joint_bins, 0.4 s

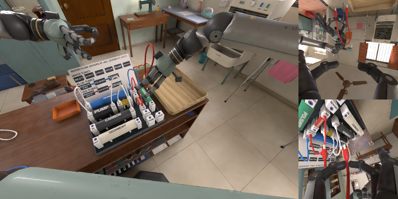R joints 107 34 -97 103 -42 35 3, 496 62 1150, -17 71 -68, -98 -3 21, 3, tips 0 -13 130, 23 78 145, 0 8 131, -23 78 145. L joints 98 82 -80 106 -26 53 -3, 533 237 1312, 23 -96 -18, 97 23 -1, 42, tips 0 31 129, 23 -103 129, 0 -29 130, -23 -102 129. Torso joints 753. Base. Head 6 50. Camera 131 9 1475, 63 6 -77, 10 -100 0

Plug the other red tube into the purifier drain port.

127 148 143 173 126 71 189 0 128 130 127 128 128 128 128 125 126 128 128 128 128 128 128 128 128 128 128 86 128 128 128 128 128 128 128 128 128 128 128 128 128 128 128 128 128 128
